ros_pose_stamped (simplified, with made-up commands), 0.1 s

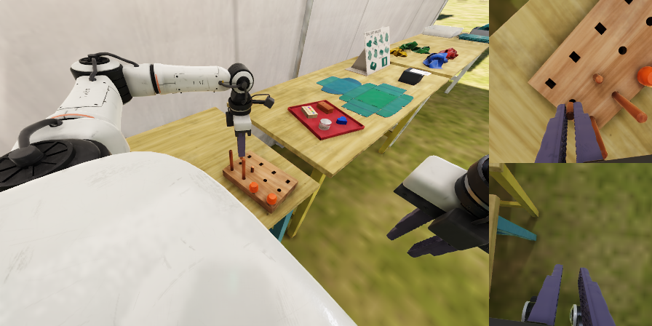R 414 -21 214, 21 -1 -98, -7 -100 0, 23. L 410 447 94, 1 0 -100, -52 -85 -1, 10. Base. Head 52 46. Camera 120 63 530, 43 55 -72, 78 -62 0
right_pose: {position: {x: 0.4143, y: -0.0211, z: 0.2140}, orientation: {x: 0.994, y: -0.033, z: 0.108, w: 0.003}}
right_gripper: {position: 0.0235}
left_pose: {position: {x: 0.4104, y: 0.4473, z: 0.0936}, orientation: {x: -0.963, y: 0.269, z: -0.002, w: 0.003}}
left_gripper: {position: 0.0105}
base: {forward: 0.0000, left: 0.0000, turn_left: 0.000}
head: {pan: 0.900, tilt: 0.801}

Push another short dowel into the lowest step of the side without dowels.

right_pose: {position: {x: 0.4144, y: -0.0210, z: 0.2139}, orientation: {x: 0.994, y: -0.033, z: 0.107, w: 0.003}}
left_pose: {position: {x: 0.4258, y: 0.4463, z: 0.1373}, orientation: {x: -0.969, y: 0.248, z: -0.003, w: 0.003}}
left_gripper: {position: 0.0004}
base: {forward: -0.0001, left: 0.0000, turn_left: 0.000}
head: {pan: 0.897, tilt: 0.801}
